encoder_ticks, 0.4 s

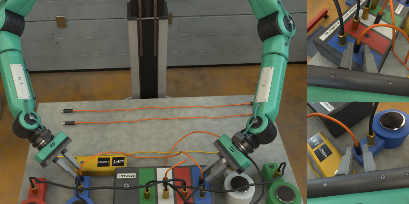R joints 29 39 -49 67 -67 34 -79, 678 -254 77, 49 69 -54, 81 -58 1, 18. L joints 41 26 -50 57 -75 44 -77, 740 145 121, 37 -76 -53, -90 -43 -1, 18. Torso joints 894. Base. Camera 1355 -41 1108, -68 3 -73, 5 100 0
2383,2490,1493,2811,1284,2437,1149,18,2511,2347,1478,2696,1197,2549,1176,18,894,0,0,2048

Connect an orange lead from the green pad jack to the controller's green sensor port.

2487,2624,1339,2991,1076,2440,1440,21,2576,2499,1364,2933,1040,2580,1446,23,894,0,0,2048
